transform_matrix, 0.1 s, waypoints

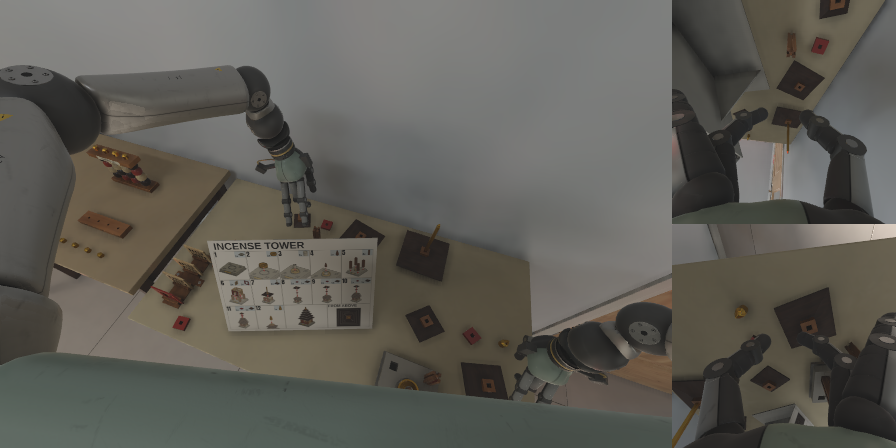R 263 -422 114, 0 1 -100, -96 28 1, 30, tips 0 -25 145, 23 101 131, 0 23 146, -23 100 131. L 610 122 276, -5 -34 -94, 99 -12 -1, 37, tips 0 28 145, 23 -103 129, 0 -26 146, -23 -102 129. Base. Camera 127 4 845, 57 5 -82, 9 -100 0
right matrix: -0.277 -0.961 -0.003 0.263 -0.961 0.277 0.010 -0.422 -0.009 0.006 -1.000 0.114; gripper: 0.030; thumb: 0.000 -0.025 0.145; index: 0.023 0.101 0.131; middle: 0.000 0.023 0.146; ring: -0.023 0.100 0.131
left matrix: 0.109 0.993 -0.047 0.610 0.935 -0.119 -0.335 0.122 -0.338 -0.007 -0.941 0.276; gripper: 0.037; thumb: 0.000 0.028 0.145; index: 0.023 -0.103 0.129; middle: 0.000 -0.026 0.146; ring: -0.023 -0.102 0.129
base: 0.000 0.000 0.000

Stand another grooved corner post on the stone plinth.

right matrix: -0.278 -0.961 -0.002 0.263 -0.961 0.278 0.008 -0.421 -0.007 0.004 -1.000 0.114; gripper: 0.029; thumb: 0.000 -0.024 0.145; index: 0.023 0.103 0.129; ring: -0.023 0.103 0.128
left matrix: 0.086 0.996 -0.034 0.621 0.919 -0.093 -0.384 0.120 -0.385 0.002 -0.923 0.162; gripper: 0.036; index: 0.023 -0.102 0.129; middle: 0.000 -0.026 0.147
